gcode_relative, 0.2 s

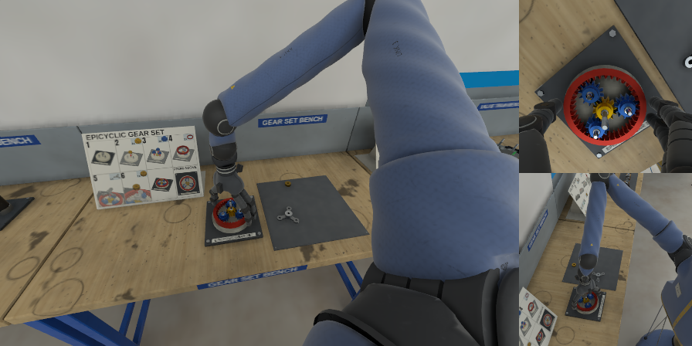R 598 -232 49, 0 -1 -100, -89 -45 0, 145, tips 0 -85 176, 15 83 178, -15 83 178. Head -33 37. Camera 129 -53 588, 67 -43 -60, -54 -84 0

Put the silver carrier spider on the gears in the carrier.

G91 G1 X0.2 Y-0.5 Z7.2 A0.0 B0.0 C0.0 S144.7
